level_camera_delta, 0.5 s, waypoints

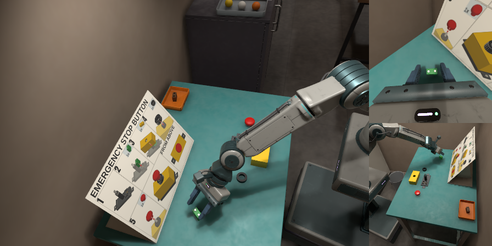R -53 823 326, -53 76 -38, -58 0 81, 50. Base. Camera 893, -9 77 64, 99 11 0

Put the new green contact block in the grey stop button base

R497531501500502500500 B500500500
